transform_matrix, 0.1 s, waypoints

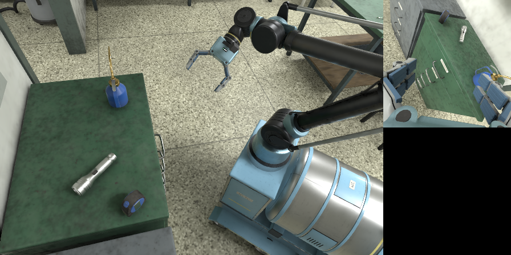R 592 150 339, 19 79 -59, 93 5 37, 120. Camera 318 756 945, 26 -54 -80, -85 -52 8
matrix: -0.323 0.927 0.189 0.592 0.614 0.053 0.787 0.150 0.720 0.371 -0.587 0.339; gripper: 0.120

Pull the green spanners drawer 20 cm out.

matrix: -0.401 0.896 0.191 0.596 0.683 0.154 0.714 0.185 0.610 0.417 -0.674 0.304; gripper: 0.080
